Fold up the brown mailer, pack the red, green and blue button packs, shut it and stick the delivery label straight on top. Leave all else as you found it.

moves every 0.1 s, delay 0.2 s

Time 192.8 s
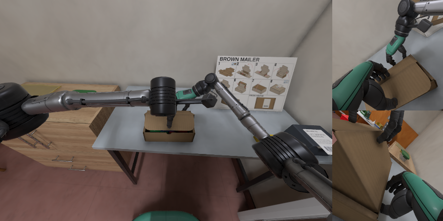C543 R514603357479598500402479501037t515521625i521572625m504573625r487573622l472575609e576572283 L501578324501599510500510401058t514490624i521417625m504417625r488416621l472415609e416540292 E500534

Re502497501 L500509502516500500500
L501509504515500500500t501498500
L501510505512500500500
L500510508507500500500t501497500
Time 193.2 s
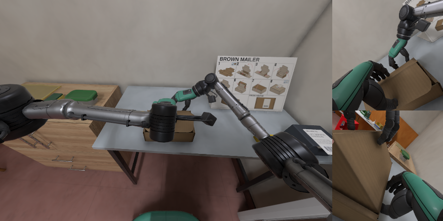C543 R514603357479598500402479501037t515521625i521572625m504573625r487573622l472575609e576572283 L501581325501595530500530405059t515491624i521417625m504417625r488416621l472415609e416540292 E500534

L500508511
Ri501500500 L500507513498500500500t501496500
L500507512496500500500t501495500
L499509507500500500500t501494500
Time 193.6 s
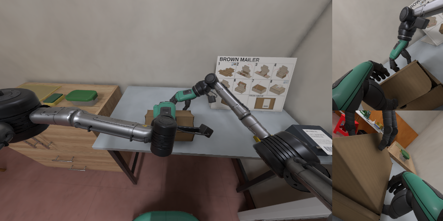C543 R514603357479598500402479501037t515521625i520572625m504573625r487573622l472575609e576572284 L502585328501591540500540409060t515492624i521417625m504417625r488416621l472415609e416543292 E500534

L499510502504500500500
L500512503498500500500t501494501
L500512506490499500500
L499509506487499500500e499498500
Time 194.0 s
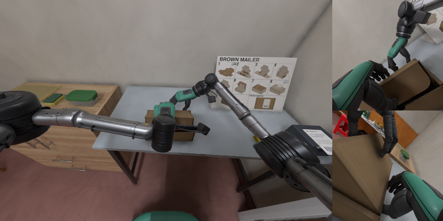C543 R514603357479598500402479501037t515521625i521572625m504573625r487573622l472575609e576572284 L501588330501592540499540408058t515491624i521417625m504417625r488416621l472415609e416544292 E500534

L500506503488500500500t501494500
L500504500490500500500t500494500i500502500m500502500r500505500l500504500
L499503498492500500500t500491499i500504500m500503500r500506500l500505500
Ri501501500 L499503498494500500500t500492499
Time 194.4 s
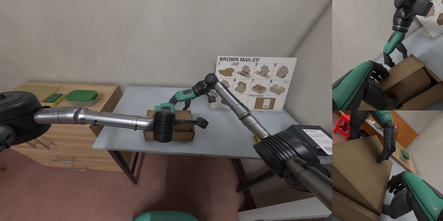C543 R514603357479598500402479501037t515521625i521572625m504573625r487573622l472575609e576572284 L502591331501596526500526404061t515492625i521417625m504415625r488416621l472415609e416544292 E500534

Lm500505500
Lr500501500
Lt500491500i500505500
Lt500490500
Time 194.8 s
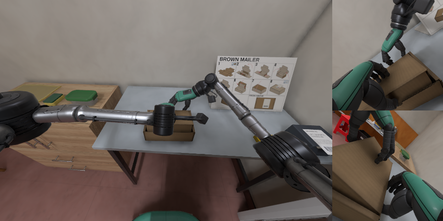C543 R514603357479598500402479501037t515521625i521573625m504573625r487573622l472575609e576572283 L501592330501598520500520402061t515492624i521417625m504414625r487420621l472420609e416544291 E500534

L500502499496500500500t500493500i500503500m500504500r500499500l500498500
L499501498493500500500t500498500i500499500m500501500r500495500l500494500
L499502496490500500500t500503500i500495500m500498500r500491500l500491500
L499503496489500500500
L500506495492500501500t500506500i500493500m500496501r500492500l501496499
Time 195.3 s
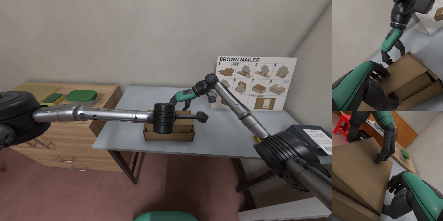C543 R514603357479598500402479501037t515521625i521573625m504573625r487573622l472575609e576572283 L501592330501599517499517401062t515492624i521416625m504413625r487419621l472417609e415544291 E500534

L500507495495500500500t500503500i500496500m500499501r500497500l500498499
L500507494497500500500t500506500i500495500m500495501r500494500l500494498
Ri499500500 L500507495t500504500m500496500r500496500l499493498
L500508496
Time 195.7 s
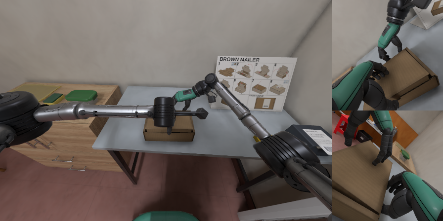C543 R514603357479598500402479501037t515521625i522573625m504573625r487573622l472575609e576572283 L501593328500600507499507400073t515496624i521409625m504408625r487409621l473412609e416545291 E500534

Ri499499500 L500507498
hold
L500503500m500501500
Lm500502500
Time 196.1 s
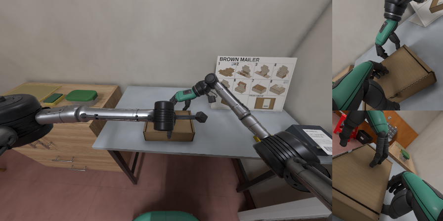C543 R514603357479598500402479501037t515521625i521573625m504573625r487573622l472575609e576572283 L501596326500600506499506400080t515500624i521407626m504403625r487406621l472405607e416546291 E500534

Ri501500500
hold
Lm500503501
R500497501t500504499i500497500m500497500r500497500l500498500 L500500499t500498500i500502500m500504501r500503500
R500484505t500505499i500495500m500495500r500495500l500495500 L500489499t500497500i500501500m500502501r500504500l500503501e500492501
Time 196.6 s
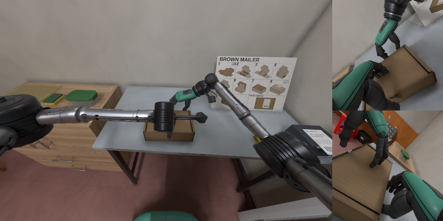C543 R514603357479598500402479501037t515521625i521572625m504573625r487573622l472575609e576572284 L501596327500600507499507400080t515501624i521407626m504404624r487406621l472405607e416546291 E500534

R502470508501501500500i500499500m500499500 L499476499t500487501i500506501m500505501r500505500l500504502e499486501
R511463503504506500500t501513497i500494499m500498499 L495464499t501476500i499512501m500507500r500504500l500505502e495482500
R522464495507512500500t500500501i500499500m500498500 L490461498499501500500t501473498i499514500m500508499r500504500
R529469490509516501500t500503499i500496499 L488473501499507500500t500504499i500500499m500503500r500505500l501508501
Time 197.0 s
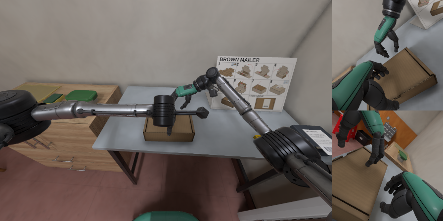C543 R514595359479598501402479502029t515526624i521569625m504570625r487569622l472571609e576569285 L501590326501600506499506400069t515493625i521410626m504408626r487410621l472408608e416543291 E500534

R531473487510517502500t500509497i500493498m500495499 L488487506500514501500t499508500i501500499m500505500r500509500l500512500
R533484483509516501500t500497500i500501500m501500500 L487497510500518501500t499505500i501504499m500510500r500512500
R535494479509516501500m500501500 L487498510499518500500t500491500i500511500m500512500r500512500l500509499
R537501476509516501500m500502501 L487498509499518500500t500490500i500512500m500512500r500512500l500505500
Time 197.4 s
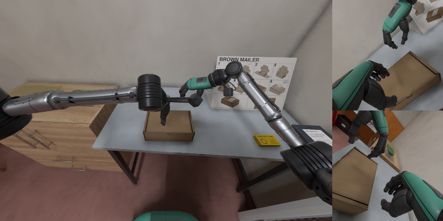C543 R526583356480596519405476521015t516534622i521563624m504566625r487568622l472570609e591571276 L496580328500600505486505401055t515486625i521417625m504415625r487418621l473420610e409539289 E500534

R538503474509516501500 L487498509499518500500t500497500i500505500m500505500r500503500l500503500
R538504474509516501500 L487498509499518500500t501487497i500507499m500504499r500504500l500504500
R537504475508516501500t500499501 L487498510500518501500t500499500i500502500m500502500l500502500
R535504476508515500500 L488498509500517501500t500498500i500504500m500505500r500503500l500504500e488496490
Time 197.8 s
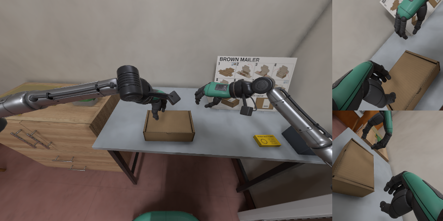C543 R543583346485592536413471540027t515526624i521567625m504568625r487568622l472570609e608573256 L491579332501600503460503408034t515477625i521429625m504427625r487429621l472426609e399539283 E500534

R532504477508513500500e519484448 L488498509499516500500
R531505477508513501500e503505447 L488498509499516500500t501489497i500506498m500503499
R534507476508515501500e489523444 L487499509500517500500t500501500i500500501m500501500
R538507475508517501500e479528442 L487498509500518500500t500497500i500501500m500501500
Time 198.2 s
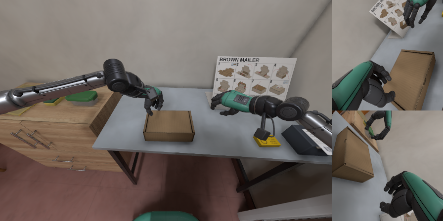C543 R557584337493587550424464553027t515525625i521567625m504568625r487568622l472570609e619567233 L485579336501600502439502421026t515474624i521433625m504432625r487432621l472430609e394538279 E500534

R540507475508517500500e472526442 L487498510500518501500t500493498i500504499m500503499
R541507475508517500500 L487497510500518501500t500503501i500499500m500500501
R541508475508517500500 L488498509499518501500m500499501
R540508475508518501500 L487498510499519501500
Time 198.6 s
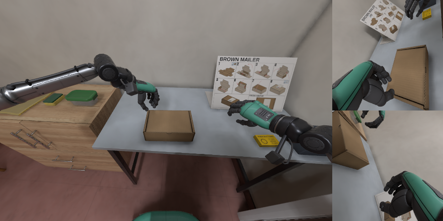C543 R573586327505579561438455564027t515525625i521567625m504568625r487568622l472570609e612576209 L480578339501600502421502439016t515467623i521437624m504434624r487432621l472430609e392538276 E500534

R539508475508518501500 L487498510500519500500
R538508475508517501500 L487498510500518500500
R538508475508517501500 L487498510500518501500
R538507476509517500500 L488498510500518501500
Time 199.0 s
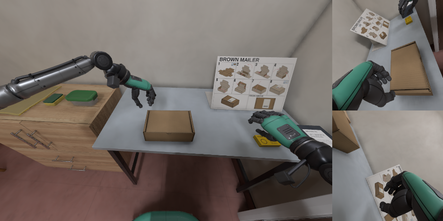C543 R590588317519571567456445571027t515525625i521567625m504568625r487568622l472570609e597582188 L475577343501600500407501463026t515474624i521433625m504433626r487432621l472430609e393539277 E500534

R538506476509517500500 L488498509499518501500
R537506476509516501500 L491499507499513501500
R537506476509516501500 L496499503500506500500
R538506476509517501500
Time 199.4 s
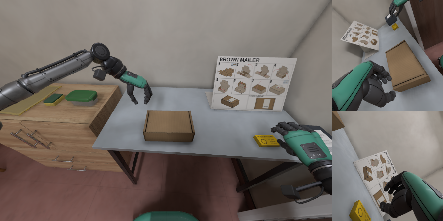C543 R606590307535562570474435571027t515525625i521567625m504568625r487568622l472570609e582581176 L470576347500600499401500487026t515474624i521433625m504433626r487432621l472430609e397541281 E500534

R537505476509517501500
R537505477509517501500
R537505478509517500500
R537506479509516500500
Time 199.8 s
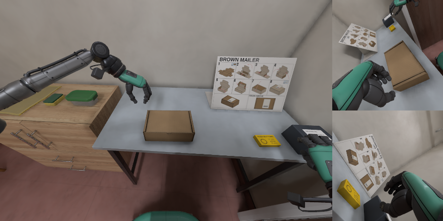C543 R622591297551554567491425566027t515525625i521567625m504568625r487568622l472570609e571582171 L469576348500600500400500490026t515474624i521433625m504433626r487432621l472430609e398541282 E500534

R537506481509516501500 L500500500
R537509491509517501500
R535513503509517501500e480535544
R525512507506512501500e489526536
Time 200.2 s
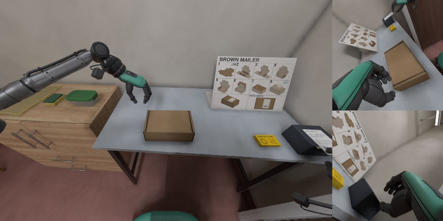C543 R639594289565546560507417556027t515525625i521567625m504568625r487568622l472570609e562587175 L469576348500600500400500490026t515474624i521433625m504433626r487432621l472430609e398541282 E500534

Re495512518
R502501501 Le500496501
hold
hold
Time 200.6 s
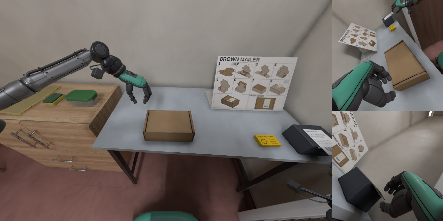C543 R648597290573543554515414548027t515525625i521567625m504568625r487568622l472570609e556597187 L469576347500600499400500490026t515474624i521433625m504433626r487432621l472430609e398541281 E500534

hold
hold
hold
L499499500
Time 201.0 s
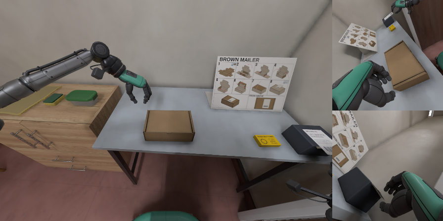C543 R648597291573543554515414548027t515525625i521567625m504568625r487568622l472570609e556598188 L469576348500600500400500490026t515474624i521433625m504433626r487432621l472430609e398540281 E500534

hold
hold
R508501506501501500500
R516502512
R519501515 L500500500
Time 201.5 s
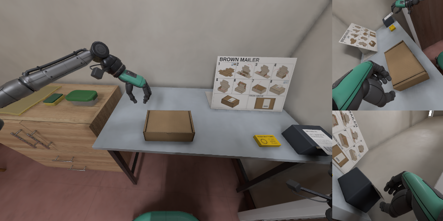C543 R648597291573543554515414548027t515525625i521567625m504568625r487568622l472570609e556598188 L469576348500600500400500490026t515474624i521433625m504433626r487432621l472430609e398540281 E500534

R516500514
R509500508
hold
R500499500
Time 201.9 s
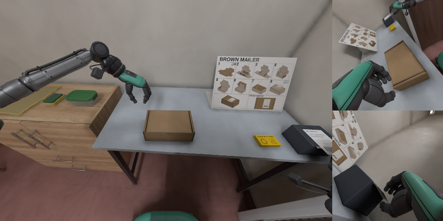C543 R654598296573542554515413548027t515525625i521567625m504568625r487568622l472570609e562601194 L469576348500600500401500490026t515474624i521433625m504433626r487432621l472430609e398540281 E500534

R500499500t500504500i500499501m500497500r500497500l500497500
Rt500506500i500496501m500495500r500495500l500495500
Rt500506500i500496500m500495500r500494500l500495500
Rt500506500i500493500m500495500r500494500l500494500
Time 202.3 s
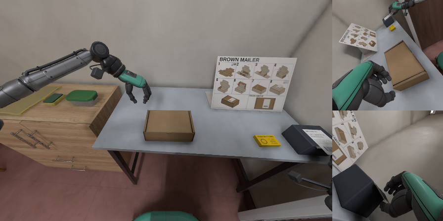C543 R655598297573542554515413548027t515526625i521567625m504567625r487568622l472570609e562601196 L469576348500600500401500490026t515474624i521433625m504433626r487432621l472430609e398540281 E500534

Rt500505500i500493500m500495500r500494500l500494500
Rt500505500i500494500m500495500r500494500l500494500
Rt500505500i500493500m500495500r500494500l501494500
Rt500506500i500493500m500495500r500494500l501494500
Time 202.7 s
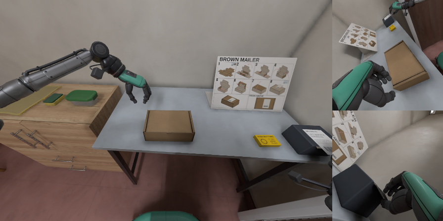C543 R655598297573542554515413548012t515533625i521560626m504561625r487560622l472562609e562601196 L469576348500600500401500490026t515474624i521433625m504433626r487432621l472430609e398540281 E500534

Rt500506500i500493500m500494500r500494500l500494500
Rt500506500i500498499m500494500
Rt500506498i499494498m500500499r500495500l500495500
Rt501510496i499492497m500501499
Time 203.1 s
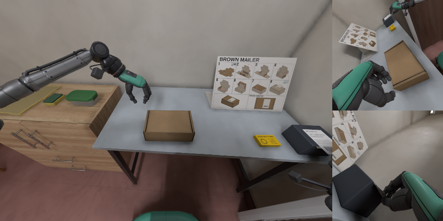C543 R655598297573542554515413548002t515538625i521555627m504555626r487553622l473555610e562601196 L469576348500600500401500490026t515474624i521433625m504433626r487432621l472430609e398540281 E500534

Rt501511496m500501499
hold
hold
Re504498496
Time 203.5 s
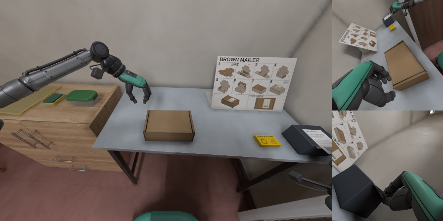C543 R655597297573542554515413547000t515539625i521554626m504553625r487548622l472550610e563601195 L469576348500600500401500490026t515474624i521433625m504433626r487432621l472430609e398540281 E500534

hold
Re509495493
Re512493490
Re515491488
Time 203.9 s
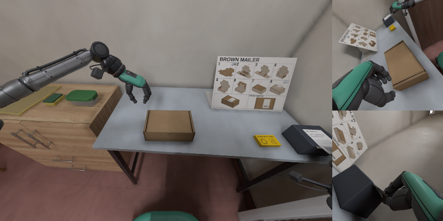C543 R655597297573542554515413547000t515540625i521554626m504553625r487548622l472550610e564600194 L469576348500600500401500490026t515474624i521433625m504433626r487432621l472430609e398540281 E500534

Re518489487
R501500500e518488487
R501494500e506496495
R501486501e495504505
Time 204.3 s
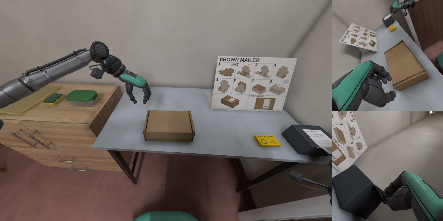C543 R655597297573542554515413547000t515540625i521554626m504553625r487548622l472550610e570597189 L469576348500600500401500490026t515474624i521433625m504433626r487432621l472430609e398540281 E500534

R501477503e504500502
R498469506t501508497i500496498m500499499e525486490
R490463510
R483461512t501506498i500499499
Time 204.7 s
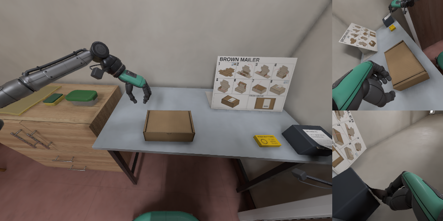C543 R655592298573542554515413547000t515541625i521551626m504554625r487548622l472550610e572596189 L469576348500600500401500490026t515474624i521433625m504433626r487432621l472430609e398540281 E500534

R485462512
R483468509
R468481506500499499500
R454493503e488504496
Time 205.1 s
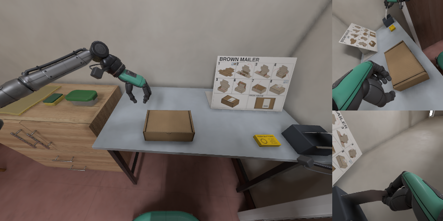C543 R650576302573542554515413548000t515540625i521550625m504554625r487548622l472550610e587585183 L469576348500600500400500490026t515474624i521433625m504433626r487432621l472430609e398540281 E500534

R447498504500499498500t502508497
R449498508m501497499
R460500513500499499500t502509497i500498499
R470500517
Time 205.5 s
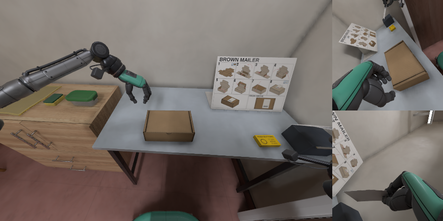C543 R633571304573541554513413548000t515540624i521550625m504554625r487548622l472550610e586585182 L469576348500600500401500490026t515474624i521433625m504433626r487432621l472430609e398540282 E500534

R474500519500499499500i500499499m500498499
R471499519t501507498i500500499
R461499520500498499500e496518525
R452500520e491520527
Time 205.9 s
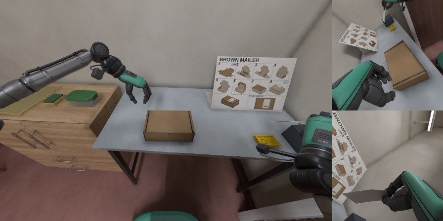C543 R618571311573540555511413548000t515540624i521550625m505554625r487548622l472550610e586589188 L469576348500600500401500490026t515474624i521433625m504433626r487432621l472430609e398540281 E500534

R449501515500499499500
R449501509500499499500t502508497
R449502502500498499500t502509497
R449502497500498498500t502510497i500499499
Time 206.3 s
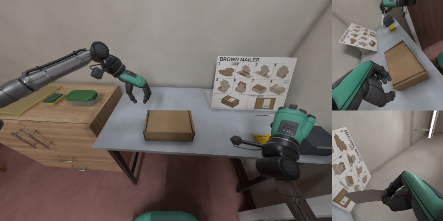C543 R600571318573539556509413548000t515540624i521550625m504554625r487548622l472550610e583597199 L469576348500600500401500490026t515474624i521433625m504433626r487432621l472430609e398540281 E500534

R449502492500498498500m500497499
R449503493500498499500
R450503501500498499500
R450503510e478512526
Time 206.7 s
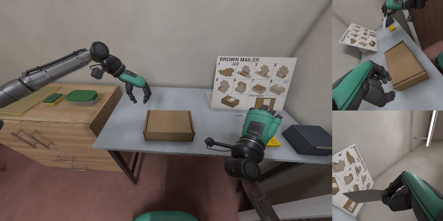C543 R578571317573537557506413548000t515540624i521550625m504554625r487548622l472550610e575601203 L469576348500600500401500490026t515474624i521433625m504433626r487432621l472430609e398540281 E500534

R450503516500499499500e486511539
R449502518499499498500e488508543
R450502518499498498500e490505547
R450502517e492501550
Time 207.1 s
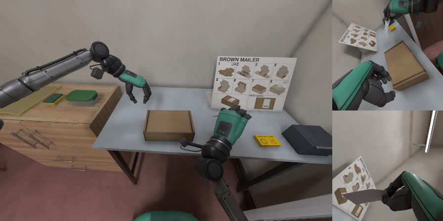C543 R557572320573535559504412548000t515540624i521550625m504554625r487548622l472550610e567606213 L469576348500600500401500490026t515474624i521433625m504433626r487432621l472430609e398540281 E500534

R450503516500498499500e491498553
R450503515e485494548
R449505513500499499500e473495535
R448505510500498499500e464495522
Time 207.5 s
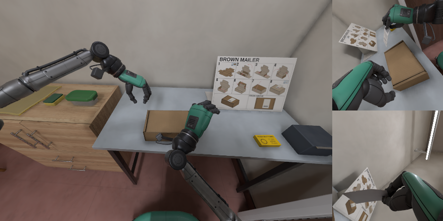C543 R535573327573533560500412548000t515540624i521550625m504553625r487548622l472550610e562606234 L469576348500600500401500490026t515474624i521433625m504433626r487432621l472430609e398540281 E500534

R448506507499498499500e461495515
R454505505499498499500e469492516
R474503503e484494512
R492501501
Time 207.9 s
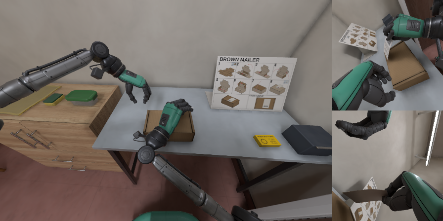C543 R513575332572532561498412548000t515540624i521550625m504553625r487548622l472550610e549604246 L469576348500600500401500490026t515474624i521433625m504433626r487432621l472430609e398540281 E500534

R501501500t502509497i500499499m500497498
Rt502507498i499500500m500498499
hold
hold
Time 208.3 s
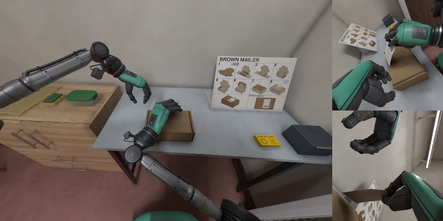C543 R506576333572532562497413549000t515540624i521550625m504553625r487548622l472550610e544602249 L469576348500600500401500490026t515474624i521433625m504433626r487432621l472430609e398540281 E500534

R501502500501502505500i500499499e497498504
R502504501501505511500e494496510
R502506501500505510500e496495511
R501509499500502505500e502497507
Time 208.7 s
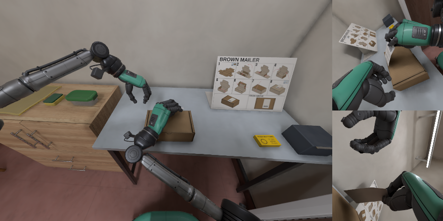C543 R507576333572533561500412548000t515540624i521551626m504553625r487548622l472550610e544602249 L469576348500600500401500490026t515474624i521433625m504433626r487432621l472430609e398540281 E500534

R500512494e507499504
R500516489e508502500
R500517488e504505491
R500518489e501505486
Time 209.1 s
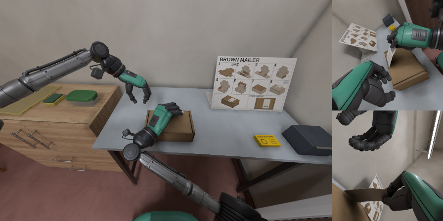C543 R507581332570540559510413548000t515540624i521551626m504553625r487548622l472550610e545601253 L469576348500600500401500490026t515474624i521433625m504433626r487432621l472430609e398540281 E500534

R500517491
R500516492
R500512495
hold
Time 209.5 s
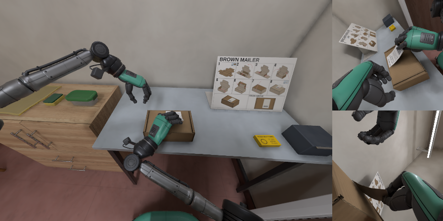C543 R507588327570540559510413548000t515540624i521551626m504553625r487548622l472550610e546603249 L469576348500600500401500490026t515474624i521433625m504433626r487432621l472430609e398540281 E500534

hold
hold
L517504500
L535508500500500501500
